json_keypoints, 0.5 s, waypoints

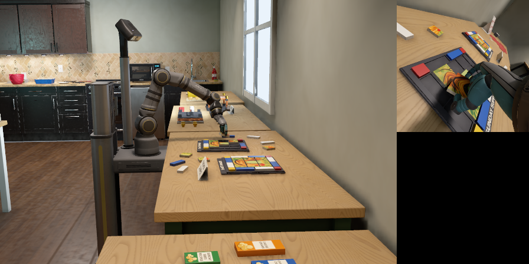R 476 -10 48, 13 3 -99, 14 -99 -1, 28, tips 13 12 91, 13 68 91, 5 38 53. Base. Camera 259 -2117 476, 4 98 -19, 100 -4 -1
{"arm": {"points": [460.6, -13.4, 166.5, 472.6, 13.8, 47.8, 479.5, -33.8, 47.4], "thumb": [12.5, 12.5, 90.8], "index": [13.0, 68.2, 91.3], "middle": [5.1, 38.2, 52.5]}, "base": [0.0, 0.0, 0.000]}

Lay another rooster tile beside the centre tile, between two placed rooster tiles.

{"arm": {"points": [457.8, -22.7, 153.1, 471.4, -7.0, 33.8, 470.0, -39.8, 33.8], "thumb": [13.1, 16.5, 89.6], "index": [13.8, 62.6, 90.0], "middle": [5.1, 37.7, 52.9]}}
